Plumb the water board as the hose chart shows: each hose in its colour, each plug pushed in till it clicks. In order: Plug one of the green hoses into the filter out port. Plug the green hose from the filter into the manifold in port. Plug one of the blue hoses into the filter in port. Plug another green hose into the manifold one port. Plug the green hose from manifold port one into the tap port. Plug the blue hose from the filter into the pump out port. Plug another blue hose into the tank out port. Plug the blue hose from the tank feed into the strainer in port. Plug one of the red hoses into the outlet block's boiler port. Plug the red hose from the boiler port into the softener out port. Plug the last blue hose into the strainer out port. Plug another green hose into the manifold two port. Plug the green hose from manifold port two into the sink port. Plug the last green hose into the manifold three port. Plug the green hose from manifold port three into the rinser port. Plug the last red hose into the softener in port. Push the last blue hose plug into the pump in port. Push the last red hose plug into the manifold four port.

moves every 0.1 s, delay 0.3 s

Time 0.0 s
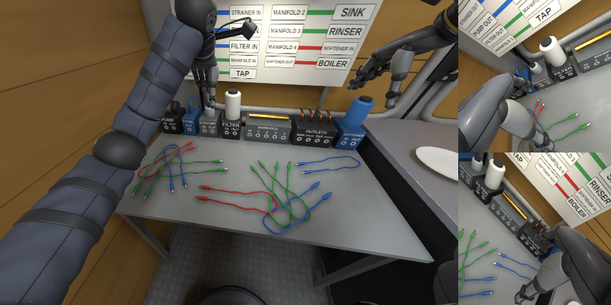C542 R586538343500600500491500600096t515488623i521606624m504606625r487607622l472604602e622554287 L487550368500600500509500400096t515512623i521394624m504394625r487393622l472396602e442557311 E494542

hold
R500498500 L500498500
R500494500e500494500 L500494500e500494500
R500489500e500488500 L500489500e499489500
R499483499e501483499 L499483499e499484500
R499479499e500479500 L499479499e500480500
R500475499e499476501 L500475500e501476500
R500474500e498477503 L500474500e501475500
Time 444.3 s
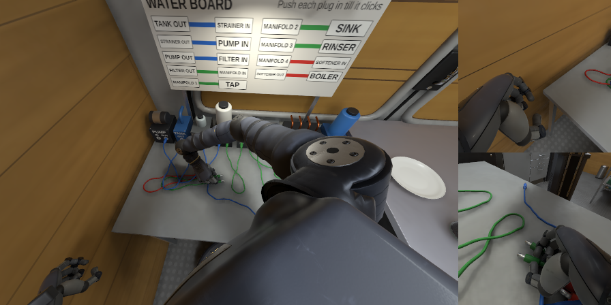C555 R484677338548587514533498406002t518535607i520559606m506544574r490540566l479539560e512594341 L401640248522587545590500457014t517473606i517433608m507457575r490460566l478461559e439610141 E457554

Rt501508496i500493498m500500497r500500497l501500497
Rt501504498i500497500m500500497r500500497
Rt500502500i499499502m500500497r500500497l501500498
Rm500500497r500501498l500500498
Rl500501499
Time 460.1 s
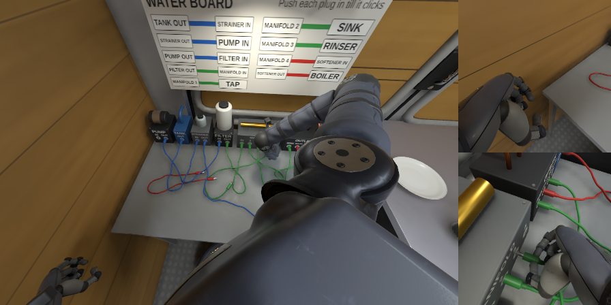C555 R550669371478587543596528492003t517534606i518558608m507545563r490543556l478542551e585562340 L401640248522587545590500457014t517473606i517433608m507457575r490460566l478461559e439610140 E457554

hold
hold
hold
R500500501505501499500t501508496i502490495
R500500503510502499500t501510495i503489494
R500500507t501511494i503488493
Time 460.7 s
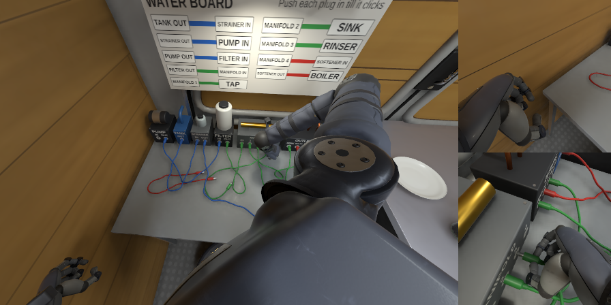C555 R550669372478587543596528492003t517534606i518558608m507545563r490543556l478542551e585562340 L401640248522587545590500457014t517473606i517433608m507457575r490460566l478461559e439610140 E457554

R500500510503500500500t501508496i501491495
R498499508t500503499i497496498 L500500500
R498499502t501499501i496500500
R499500492500501500500t501497501i498502500
R499500486499501500500i499501499
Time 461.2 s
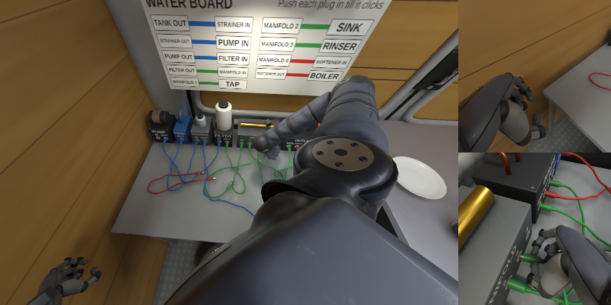C555 R550669374480583552596528493003t516534606i521559609m507545563r490543556l478542551e583563342 L401639248522587545590500457014t517473606i517433608m507457575r490460566l478461559e439610140 E457554

R500499489499501500500t500499499
R501499495t500501500i499502500m500499503r500499502l500499501
Rt501501500m500499507r500496504l501497503 L500500500
Rt501504500i500495500m500499511r500497510l501498509
R500500501t501505500
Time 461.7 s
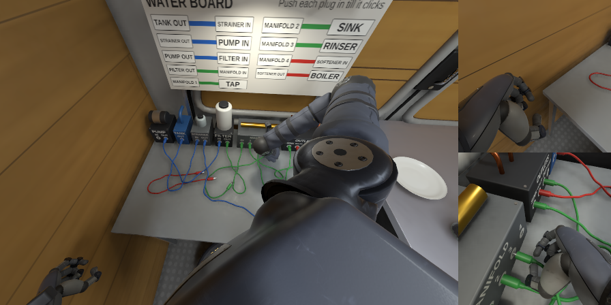C555 R550669370481583552596528491006t517531606i519560608m507545563r490543556l478542551e583563341 L401640248522587545590500457014t517473606i517433608m507457575r490460566l478461559e439610140 E457554

Ri501494499
Rt500498500i501494499l500500501
Ri500499499
Rt501502498i501497498m500500499r500500499l500500499
Rt501504498i501497498m500500498r500501498l500500498
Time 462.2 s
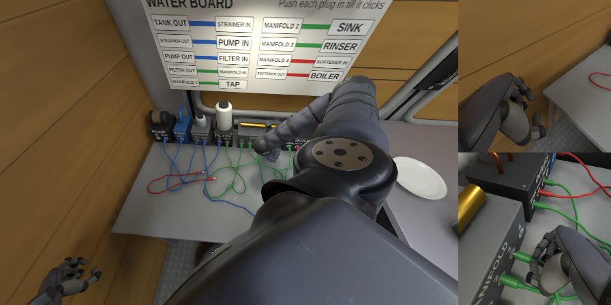C555 R550668370481583552596528491000t517535607i519555608m507543574r490540566l479539560e583563341 L401640248522587545590500457014t517473606i517433608m507457575r490460566l478461559e439610140 E457554

Rm500500497
R500500502i500496499r500500498
R499500506t500504499l501500499
R498500510r500500499
R498500515
